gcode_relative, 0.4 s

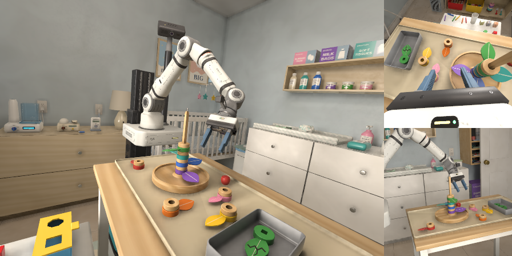R 664 -34 167, 19 -60 -77, -95 -32 1, 62. Base. Camera 1093 -462 320, -78 60 -16, 59 80 10

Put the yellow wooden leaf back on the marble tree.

G91 G1 X89.4 Y-24.1 Z-56.4 A3.4 B1.1 C7.9 S62.0
